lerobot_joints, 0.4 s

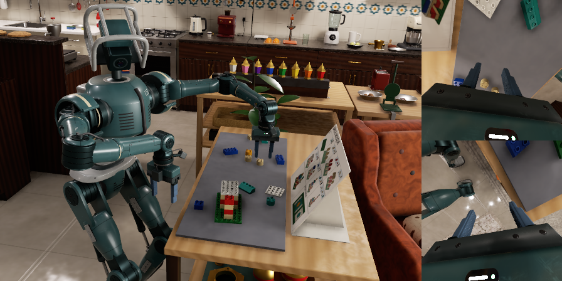R joints 95 42 -102 124 -92 80 -7, 354 -129 87, 1 0 -100, 100 0 1, 75. L joints 96 54 -100 85 -86 86 -30, 513 339 110, -1 0 -100, -87 -50 1, 47. Torso joints 371. Base. Camera 1108 -1067 811, -48 79 -39, 85 53 3
{"right_j1.pos": 95.5, "right_j2.pos": 41.7, "right_j3.pos": -102.4, "right_j4.pos": 124.4, "right_j5.pos": -91.8, "right_j6.pos": 80.3, "right_j7.pos": -7.4, "right_grip.pos": 68, "left_j1.pos": 96.0, "left_j2.pos": 54.5, "left_j3.pos": -100.2, "left_j4.pos": 84.6, "left_j5.pos": -85.7, "left_j6.pos": 85.5, "left_j7.pos": -30.4, "left_grip.pos": 42, "t1.pos": 370.6, "forward.pos": 0.0, "left.pos": 0.0, "turn_left.pos": 0.0}

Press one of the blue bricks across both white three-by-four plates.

{"right_j1.pos": 95.4, "right_j2.pos": 41.7, "right_j3.pos": -102.4, "right_j4.pos": 124.3, "right_j5.pos": -91.9, "right_j6.pos": 80.2, "right_j7.pos": -7.3, "right_grip.pos": 68, "left_j1.pos": 93.8, "left_j2.pos": 59.1, "left_j3.pos": -100.5, "left_j4.pos": 71.3, "left_j5.pos": -85.8, "left_j6.pos": 84.4, "left_j7.pos": -47.5, "left_grip.pos": 42, "t1.pos": 370.7, "forward.pos": 0.1, "left.pos": -0.1, "turn_left.pos": 0.0}
